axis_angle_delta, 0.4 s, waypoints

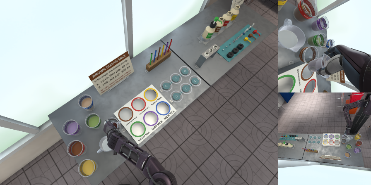R 617 -277 259, 21 -46 -86, 72 67 -18, 40, tips 12 17 107, 21 68 106, 2 70 105, -10 80 102, -24 80 90. Base. Camera 418 -322 1186, 34 -18 -93, -42 -91 2

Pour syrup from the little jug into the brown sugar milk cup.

position: 5.3 -3.9 -2.9; rotation: -0.96 -0.27 0.02 7.9; gripper: 2.5; thumb: 0.0 1.5 -0.2; index: -0.1 -0.6 0.0; middle: 0.0 -0.7 -0.1; ring: 0.0 0.0 0.0; little: 0.0 0.0 0.0
